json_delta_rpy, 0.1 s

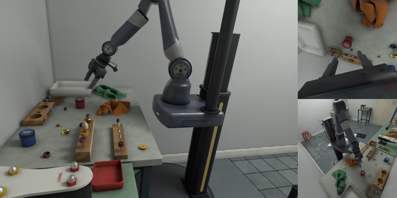R 518 -139 958, 49 -16 -86, -37 85 -37, 64. Base. Camera 430 864 1242, -23 -91 -35, -97 22 8

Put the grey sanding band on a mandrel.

{"arm": {"position": {"x": 8.5, "y": 3.7, "z": -3.3}, "rotation": {"roll": -4.3, "pitch": 1.7, "yaw": 4.1}}}
